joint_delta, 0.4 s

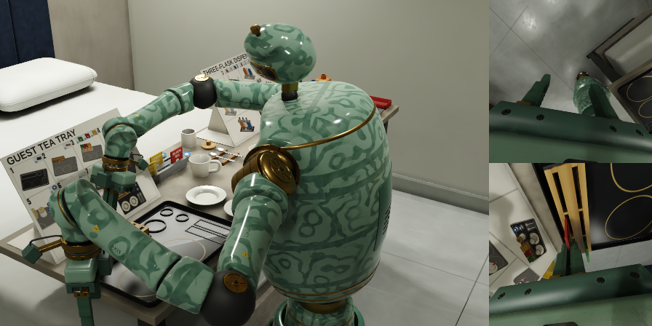R joints 105 0 -100 71 -103 74 154, 544 112 112, 8 30 -95, -97 24 -1, 4. L joints -34 75 68 113 149 -148 93, 329 532 198, 0 0 -100, 38 -93 0, 70. Torso joints 244. Base. Camera -199 1261 903, 28 -85 -44, -95 -31 0

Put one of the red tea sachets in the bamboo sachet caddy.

R489501495503493490507496 B500500500
